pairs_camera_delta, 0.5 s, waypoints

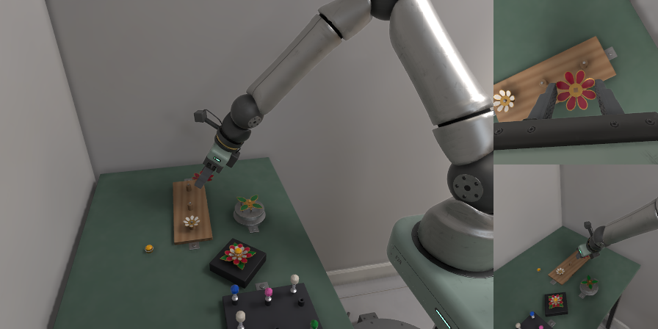R -113 31 884, -51 67 53, 18 -52 83, 54. Camera 566, 0 -85 -53

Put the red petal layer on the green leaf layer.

position x=+96 y=+25 z=-51 rotation rx=-0.3 ry=-11.7 rz=-7.4 grip=-4
